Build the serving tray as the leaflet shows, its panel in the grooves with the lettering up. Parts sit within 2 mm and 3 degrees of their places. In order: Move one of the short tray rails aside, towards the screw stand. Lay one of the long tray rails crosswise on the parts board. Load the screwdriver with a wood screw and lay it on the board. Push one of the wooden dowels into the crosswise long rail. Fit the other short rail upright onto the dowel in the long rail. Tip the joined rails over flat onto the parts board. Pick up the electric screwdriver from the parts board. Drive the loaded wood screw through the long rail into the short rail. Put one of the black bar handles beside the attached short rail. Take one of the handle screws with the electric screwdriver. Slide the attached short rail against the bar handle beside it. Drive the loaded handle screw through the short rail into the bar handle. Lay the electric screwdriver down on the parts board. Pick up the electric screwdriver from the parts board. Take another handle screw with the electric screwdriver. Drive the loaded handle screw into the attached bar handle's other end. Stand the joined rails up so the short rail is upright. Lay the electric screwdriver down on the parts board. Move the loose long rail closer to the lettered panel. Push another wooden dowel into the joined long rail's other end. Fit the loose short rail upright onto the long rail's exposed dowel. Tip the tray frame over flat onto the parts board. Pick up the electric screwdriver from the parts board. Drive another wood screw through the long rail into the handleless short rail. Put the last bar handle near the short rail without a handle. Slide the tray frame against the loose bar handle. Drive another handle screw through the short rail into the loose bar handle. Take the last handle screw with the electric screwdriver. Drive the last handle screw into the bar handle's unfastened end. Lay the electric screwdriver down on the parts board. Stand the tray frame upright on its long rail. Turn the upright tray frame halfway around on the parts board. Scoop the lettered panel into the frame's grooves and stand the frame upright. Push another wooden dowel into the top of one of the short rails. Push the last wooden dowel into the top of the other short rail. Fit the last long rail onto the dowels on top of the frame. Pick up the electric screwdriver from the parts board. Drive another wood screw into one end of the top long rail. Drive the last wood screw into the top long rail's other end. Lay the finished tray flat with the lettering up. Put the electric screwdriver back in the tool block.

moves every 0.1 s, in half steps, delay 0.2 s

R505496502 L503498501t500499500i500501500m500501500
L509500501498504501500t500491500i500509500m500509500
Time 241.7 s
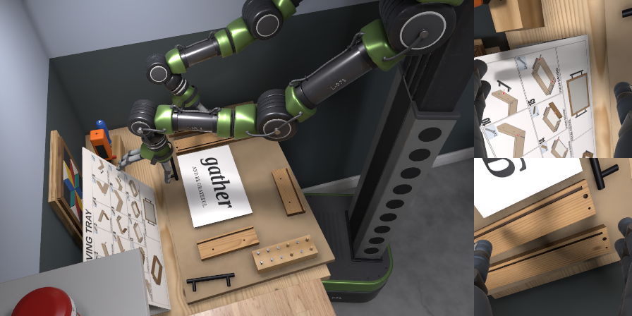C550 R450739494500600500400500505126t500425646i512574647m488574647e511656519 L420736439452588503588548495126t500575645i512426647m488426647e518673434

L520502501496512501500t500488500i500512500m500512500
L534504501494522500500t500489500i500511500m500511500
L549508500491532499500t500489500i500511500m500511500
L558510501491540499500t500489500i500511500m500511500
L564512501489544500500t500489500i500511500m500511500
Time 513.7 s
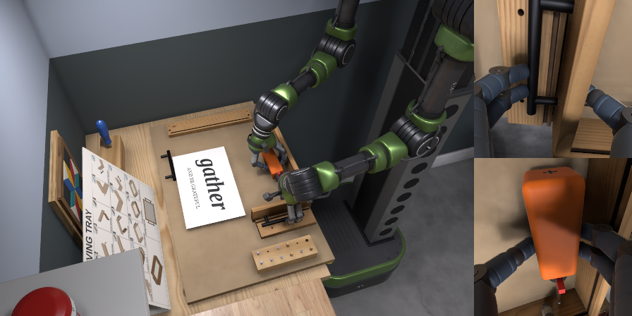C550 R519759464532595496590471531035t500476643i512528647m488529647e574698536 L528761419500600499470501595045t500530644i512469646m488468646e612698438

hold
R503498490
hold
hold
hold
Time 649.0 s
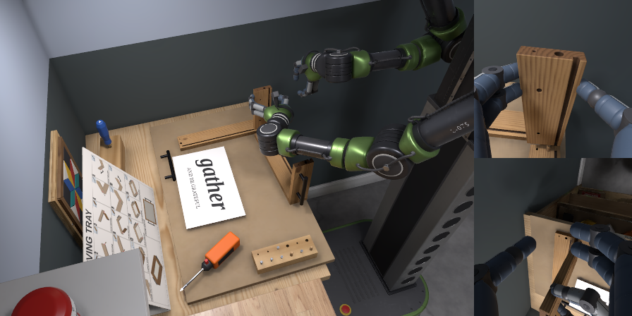C550 R543717515478591536539542418035t500473645i512526646m488526646e646668501 L513721503468521592594500533053t500532644i512462647m488462646e583676404

hold
L509502495500496500500t500464486
L513506493501494502500
L514508493
hold
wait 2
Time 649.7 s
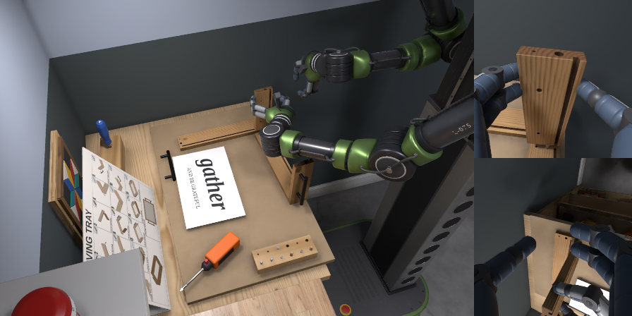C550 R543717515478591536539542418035t500473645i512526646m488526646e646668501 L514722503465521591594501535053t500532644i512462647m488462646e586678403

hold
L502500499
L504504499
L504508499
L504512499
L502512499
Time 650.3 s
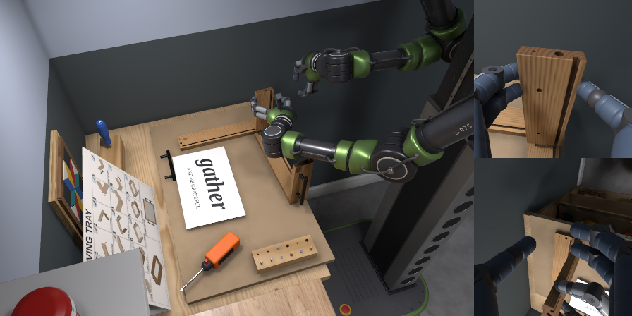C550 R543717515478591536539542418035t500473645i512526646m488526646e646668501 L515723503465521591594501535053t500532644i512462647m488462646e586678403

L502512499
L502512499
L503516497
L503518497
L503520497
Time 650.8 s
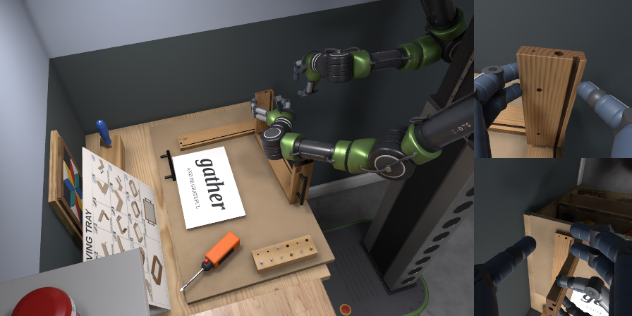C550 R544717515478591536539542418035t500473645i512526646m488526646e646667501 L515725503465520592594501535053t500532644i512462647m488462646e584677404

R502500499 L504520499
hold
hold
L502498499
hold
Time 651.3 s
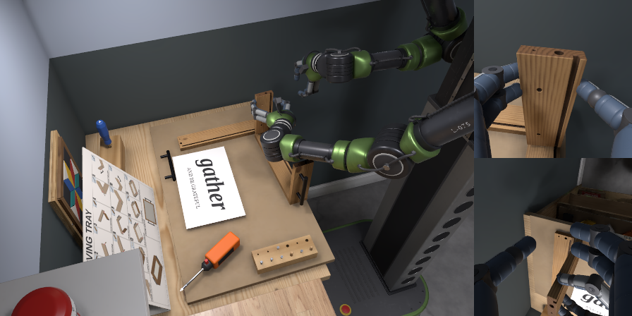C550 R544717515478591536539542418035t500473645i512526646m488526646e646667501 L515726503465519592594501535053t500532644i512462647m488462646e583676405

hold
L502500499500500500500
hold
hold
hold
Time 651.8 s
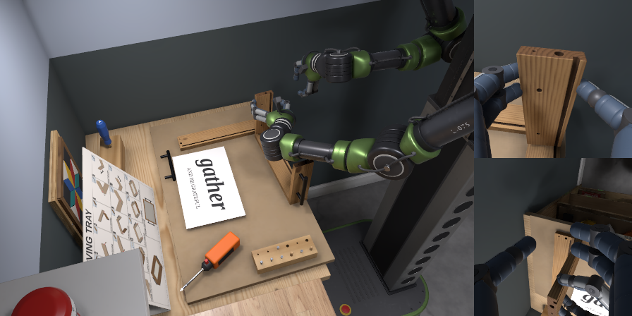C550 R544717515478591536539542418035t500473645i512526646m488526646e646667501 L515725503465520592594500535053t500532644i512462647m488462646e584677404

R490488495501506496500
R475474490499512492500
R453456483495518485500
R436444480490522483500
R417438487479522484500
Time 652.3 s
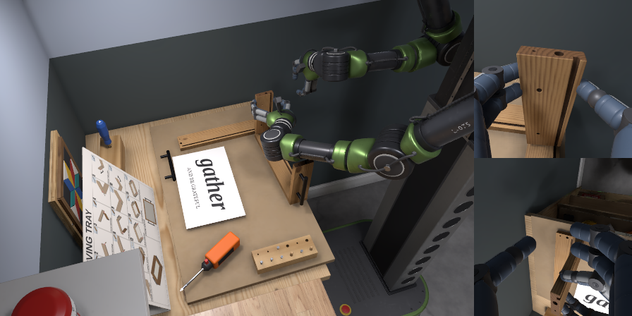C550 R540713514483592536536540416035t500473645i512526646m488526646e639672500 L515725503465520592594501535053t500532644i512462647m488462646e584676404

R405440496472518487500
R402456499464510494500 L504500499
R410476498461504497500
R427504486463498496500
R444522473466494495500
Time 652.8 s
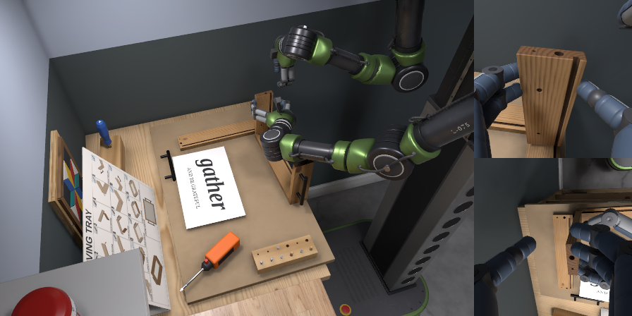C550 R522704512495598518529519406035t500473645i512526646m488526646e610685488 L515725502465520592594500535053t500532644i512462647m488462646e584677404

R464532464474494492500
R479530465480494492500
R491520476
R497510486
hold
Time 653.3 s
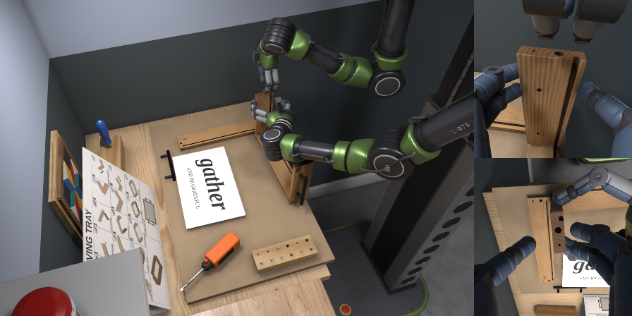C550 R514709506500600500533500405035t500473645i512526646m488526646e599687487 L515725503465520592594500535053t500532644i512462647m488462646e584677404

hold
hold
R504518499
R504538499t500503500i500497500m500496500
R504556499t500504499m500497499
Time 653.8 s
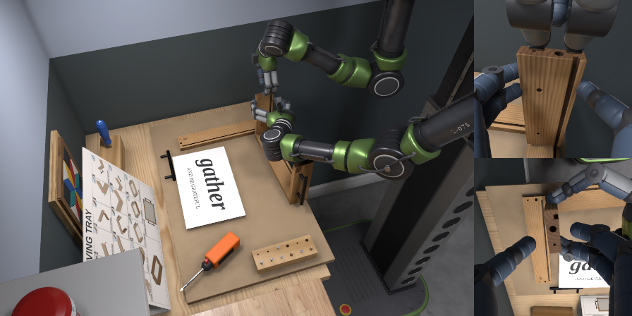C550 R513711505500600499533499406035t500473645i512526646m488526646e599687487 L515725503465520592594500535053t500532644i512462647m488462646e584677404

R504562499t500516495i500488497m500487497
R504568499t500503500i500498500m500497500
R504572499t500514495i500489497m500488497
R501572497t500493503i500504502m500504502
R504568499
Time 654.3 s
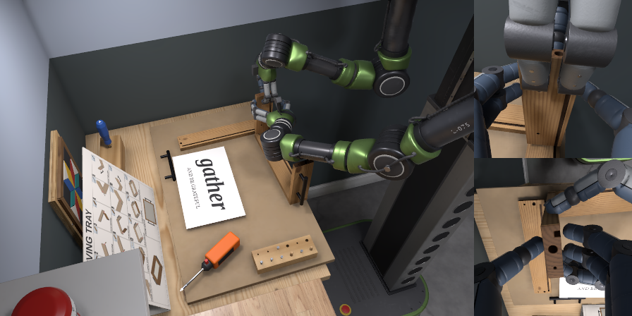C550 R514725505500600499533499406014t500485642i512517645m488516645e604687487 L515725503465520592594500535053t500532644i512462646m488462646e584677404

R504560499t500490504i500506502m500507502
R504548499t500496502
R502530499t500499500m500501500
hold
Lt500465487i500533490m500539487
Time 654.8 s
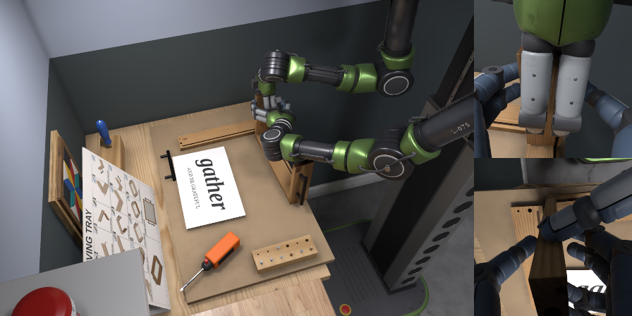C550 R514735505500600499533499406029t500476646i512522647m488522647e606686487 L515725503465520592594500535053t500532644i512462647m488462646e584677404

hold
hold
Rt500505500i500495500m500495500
hold
Rt500505500i500495500m500495500
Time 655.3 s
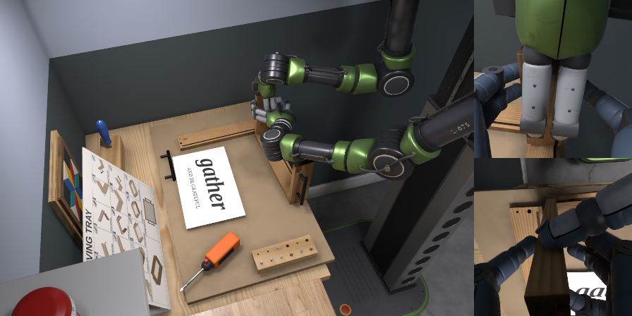C550 R514736505500600499533499406024t500479645i512520647m488520647e606686487 L515725503465520592594500535053t500532645i512462646m488462646e584677404

Rt500505500i500495500m500495500
Rt500505500i500495500m500495500
Rt500505500i500495500m500495500
Rt500501500i500495500m500499500
Rt500513494i500490496m500489496
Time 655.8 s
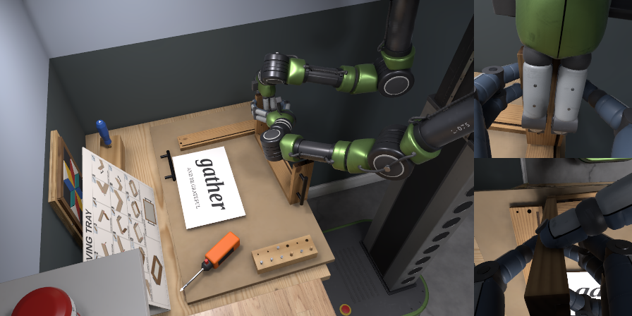C550 R514736505500600499533499406013t500484646i512515647m488515647e606686487 L515725503465520592594500535053t500532645i512462646m488462646e584677404

Rt500527485i500479490m500478490
Rt500536476i500471484m500470484
Ri500472484
Ri500471484m500471484
Rt500534478
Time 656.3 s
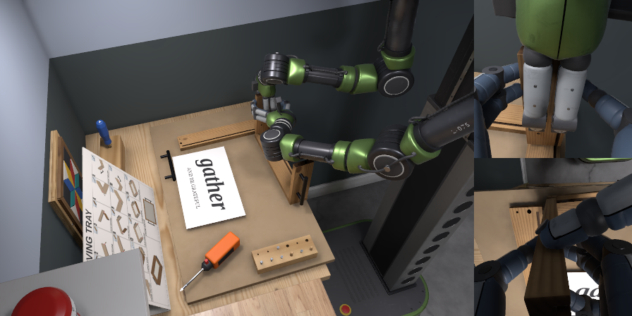C550 R514736505500600499533499406009t500487644i512513646m488513646e606686487 L515725503465520592594500535053t500532645i512462646m488462646e584677404

hold
hold
hold
hold
R503496497
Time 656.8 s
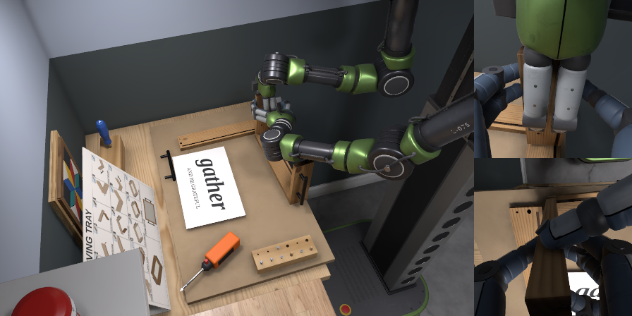C550 R514736505500600499533499406009t500487644i512513646m488513646e606686487 L515725503465520592594500535053t500532645i512462646m488462646e584677404

hold
hold
L504498499
hold
hold
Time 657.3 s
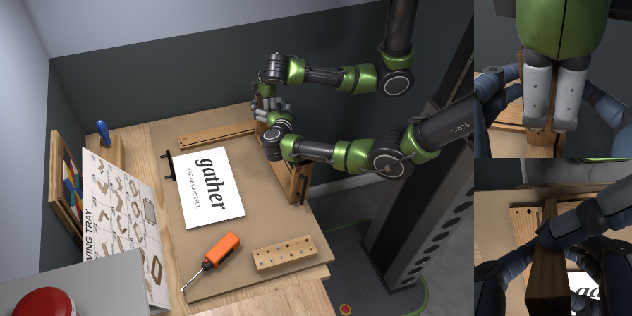C550 R514736505500600499533499406009t500487644i512513646m488513646e606686487 L515725502465520592594500535053t500532645i512462646m488462646e584677404

hold
hold
hold
hold
hold
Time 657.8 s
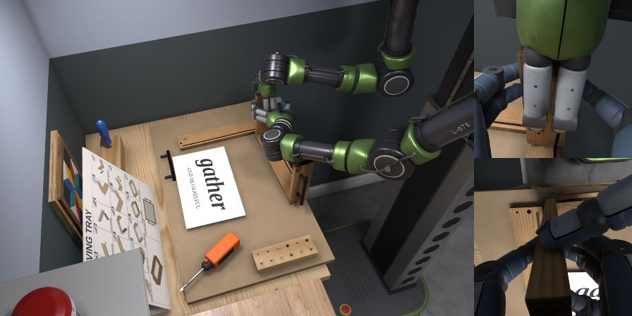C550 R514736505500600499533499406009t500487644i512513646m488513646e606686487 L515725502465520592594500535053t500532645i512462646m488462646e584677404

hold
Lt500481495i500517497m500520496
Lt500500499i500501500m500501500
Lt500501500i500499500m500499500
R501496497 Lt500502500i500497500m500497500
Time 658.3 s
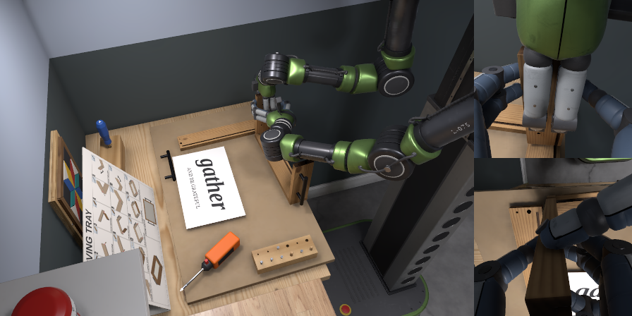C550 R514736505500600499533499406009t500487644i512513646m488513646e606686487 L515725502465520592594500535055t500533645i512462646m488462646e584677404

Lt500503500i500497500m500497500
Lt500510500i500493500m500493500
Lt500510501i500493500m500493500
Lt500507501i500496500m500496500
Li500501500m500501500
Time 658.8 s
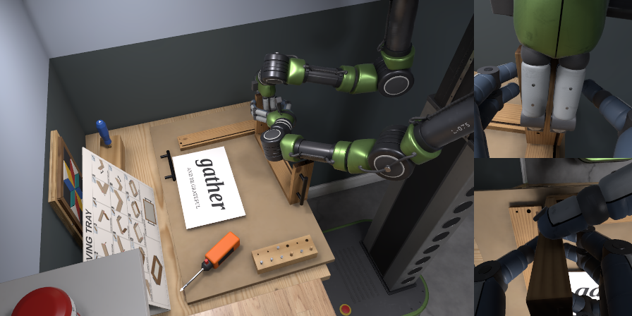C550 R513736505500600499533499406009t500487644i512513646m488513646e606686487 L515725503465520592594500535070t500542645i512455646m488455646e584677404

hold
hold
hold
Li500501500m500501500
hold
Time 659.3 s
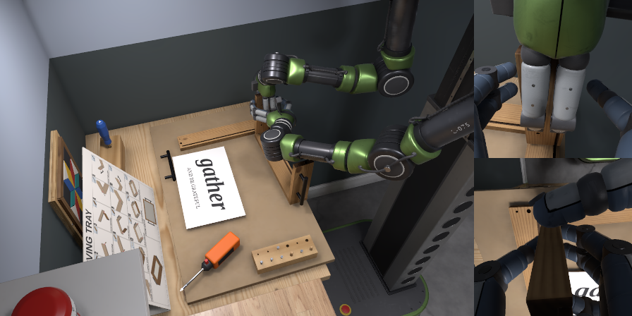C550 R513736505500600499533499406009t500487644i512513646m488513646e606686487 L515725503465520592594500535073t500545645i512455646m488455646e584677404

L503496497
hold
Rt500533479m500470484
hold
hold
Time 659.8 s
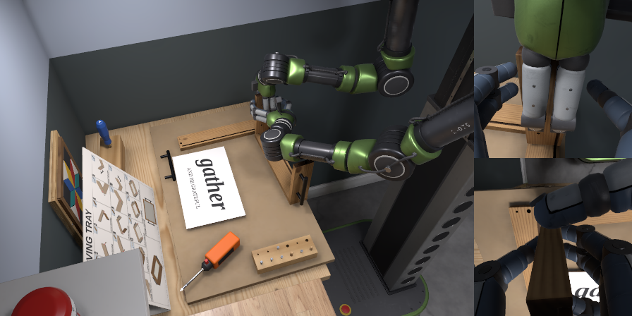C550 R513736505500600499533499406009t500487644i512513646m488513646e606686487 L515725502465520592594500535072t500545645i512456646m488456646e585677404

R504500499
R504506499
R504512499
R504514499
R504520499
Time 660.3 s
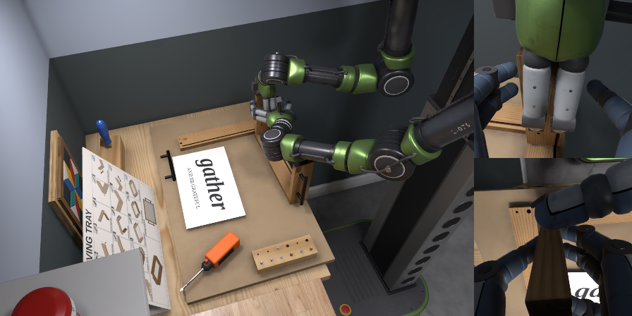C550 R514736505500600499533499406009t500487644i512513646m488513646e606686487 L515725502465520592594500535072t500545645i512456646m488456646e585677404

R504526499
R504528499
R504528499t500534478m500471485
R504528499
R504530499
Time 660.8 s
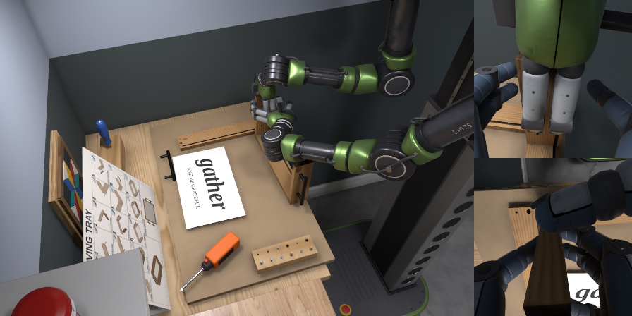C550 R513738505499600499533500405009t500487644i512513646m488513646e606686487 L515725502465520592594501535072t500545645i512456646m488456646e584677404

R503530497
R503530497
R503528497
R503526497
R506526498
